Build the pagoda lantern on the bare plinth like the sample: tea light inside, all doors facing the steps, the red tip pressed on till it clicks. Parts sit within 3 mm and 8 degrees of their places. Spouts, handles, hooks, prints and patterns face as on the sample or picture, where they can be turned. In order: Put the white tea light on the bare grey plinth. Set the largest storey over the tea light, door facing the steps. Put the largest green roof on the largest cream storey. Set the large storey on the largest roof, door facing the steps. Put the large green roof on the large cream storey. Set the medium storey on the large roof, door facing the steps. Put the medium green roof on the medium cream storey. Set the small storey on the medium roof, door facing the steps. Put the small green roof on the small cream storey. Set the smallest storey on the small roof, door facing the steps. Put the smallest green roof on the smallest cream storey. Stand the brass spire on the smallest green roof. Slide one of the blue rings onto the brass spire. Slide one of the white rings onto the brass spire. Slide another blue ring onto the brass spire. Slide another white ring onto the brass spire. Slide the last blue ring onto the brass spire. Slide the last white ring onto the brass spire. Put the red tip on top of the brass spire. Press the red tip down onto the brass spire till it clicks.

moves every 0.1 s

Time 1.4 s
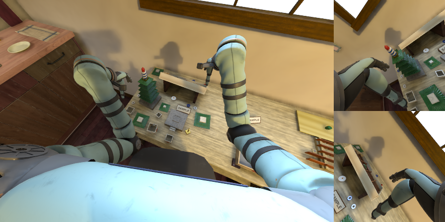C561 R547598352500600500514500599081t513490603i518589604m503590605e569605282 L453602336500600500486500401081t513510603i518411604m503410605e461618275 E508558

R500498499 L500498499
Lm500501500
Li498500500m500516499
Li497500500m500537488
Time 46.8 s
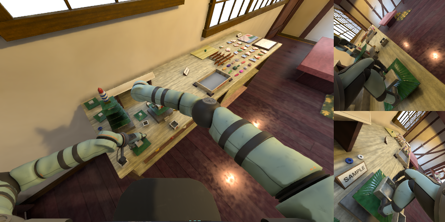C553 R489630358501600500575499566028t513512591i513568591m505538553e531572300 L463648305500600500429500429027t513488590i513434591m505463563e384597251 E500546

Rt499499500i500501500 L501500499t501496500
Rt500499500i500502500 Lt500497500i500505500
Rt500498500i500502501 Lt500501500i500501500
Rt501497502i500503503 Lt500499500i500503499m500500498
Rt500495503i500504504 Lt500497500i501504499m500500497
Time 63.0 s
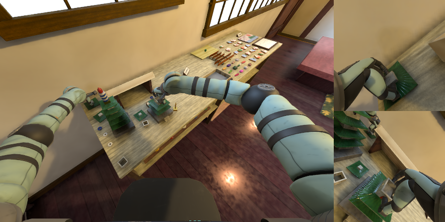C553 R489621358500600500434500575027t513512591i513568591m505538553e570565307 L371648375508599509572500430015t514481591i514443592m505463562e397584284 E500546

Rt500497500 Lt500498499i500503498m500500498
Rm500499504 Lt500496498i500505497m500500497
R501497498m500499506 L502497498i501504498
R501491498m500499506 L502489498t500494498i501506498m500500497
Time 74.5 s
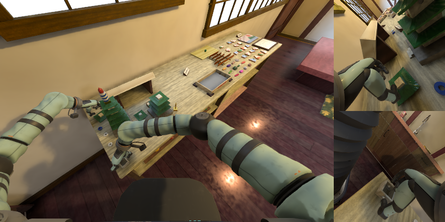C553 R448649281500600500434500425032t513509591i513570591m505536562e531583295 L397639350500600500442500419022t514484591i513437592m505464562e381586260 E500546

R501501499
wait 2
R501499499t500505499i500495500
hold
R501499499i500495500
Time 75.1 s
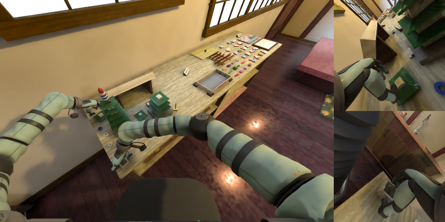C553 R448649281500600500434500425027t513512590i513567591m505536562e531584295 L397639350500600500442500419022t514484591i513437592m505464562e381586260 E500546

R501500499t501504500i501495500
Ri501495500
Rt501503500
Rt500498500i500499500
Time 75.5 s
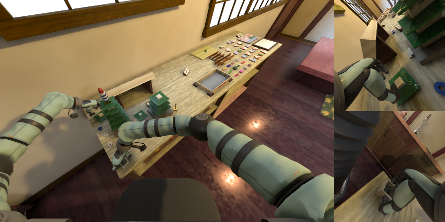C553 R448650281500600500434500425022t513515590i514562591m505536562e531584295 L397639350500600500442500419022t514484591i513437592m505464562e381586260 E500546

Rt500502500i500497499m500500499
R501497499t500506499i501493498m500500497
R501489500t500509498i501492497
R502480501500502500500m500500497
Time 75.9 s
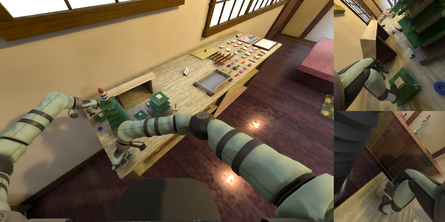C553 R448647282500600500434500425020t513516590i514561591m505536560e531583295 L397639350500600500442500419022t514484591i513437592m505464562e381586260 E500546

R506475507500507500500t501510498i501490497m500500497
R509473513500513500500e517480517
R509476514500517501500t501509498m500500497e518479516
R508482512499518501500i502491497
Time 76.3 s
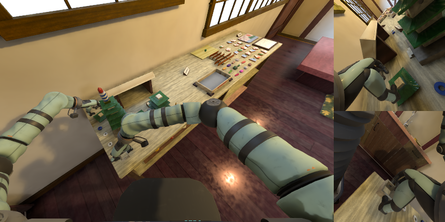C553 R451637287500600500420500441020t514516591i514561591m505536556e538575302 L397638350500600500442500419022t514484591i513437592m505464562e380586260 E500546

R508485511499518500500t500508498m500500497
R507486511500519500500t500507498i501492498
R507487511500519500500
R508487511500518500500t500506498i500493498m500501498
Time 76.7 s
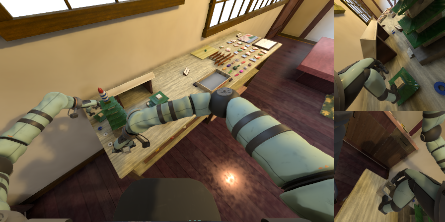C553 R454632292500600500407500462020t513516591i514561592m505536554e544567306 L397638350500600500442500419022t514484591i513437592m505464562e380586260 E500546

R508487511500518500500i501493498
R507488511500519500500
R507487511500519500500t500505499
R508487511500519500500
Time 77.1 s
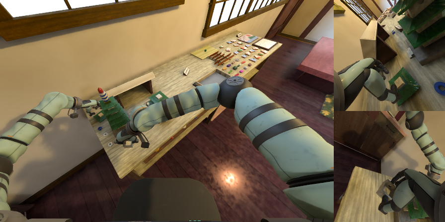C553 R457626298500600500400500493020t513516591i514561592m505537553e549558308 L397638350500600500442500419022t514484591i513437592m505464562e380586260 E500546

R508488511500519500500i501494498
R507488511500519500500
R507487511500519500500
R508487511500519500500
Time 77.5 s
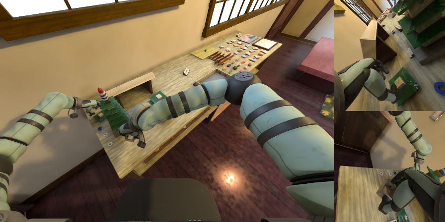C553 R460621303500600500402500522020t513516591i514561592m505537553e552555309 L397638350500600500442500419022t514484591i513437592m505464562e380586260 E500546

R508488511500518500500
R508488512500518500500
R508488512500519500500
R507489512500519500500
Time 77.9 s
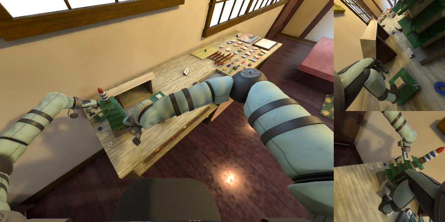C553 R463617309499600500413500549020t513516591i514561592m505537553e555553309 L397638350500600500442500419022t514484591i513437592m505464562e380586260 E500546

R508489512500519499500
R508489512500519499500
R508490512500519500500e497490500
R508490512500518500500e497489500
